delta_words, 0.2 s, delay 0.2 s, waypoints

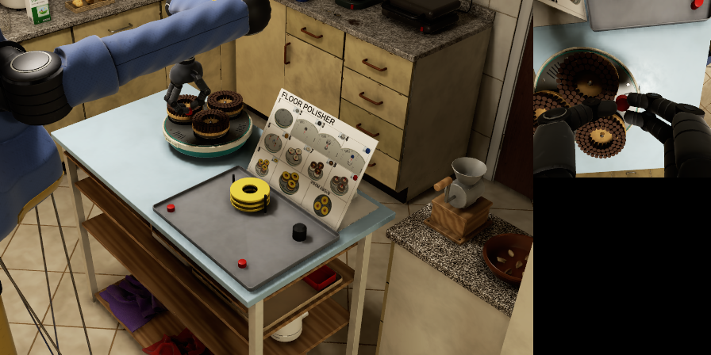R -247 1205 2071, 0 100 -1, -84 0 -54, 11, tips 0 -19 159, 15 16 160, -15 14 161. Base. Camera 1393, 0 58 81, 100 -1 0

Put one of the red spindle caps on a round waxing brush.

R left 13 up 8 away 49 ccw 7 close 11t500504497i500497498m500496498 B500500501
